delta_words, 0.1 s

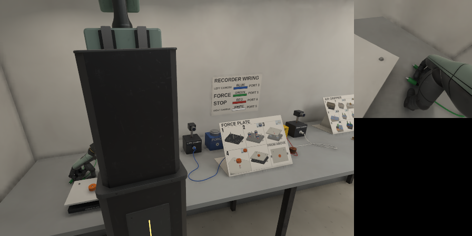R -543 663 840, 1 99 -10, -99 0 -12, 22, tips 22 26 129, 23 82 130, 8 52 89, -13 49 80. Base. Camera 1480, -1 34 94, 100 3 0

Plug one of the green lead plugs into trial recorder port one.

R down 1 tipaway 0 close 6t500503500i500495500m500500500r500500499
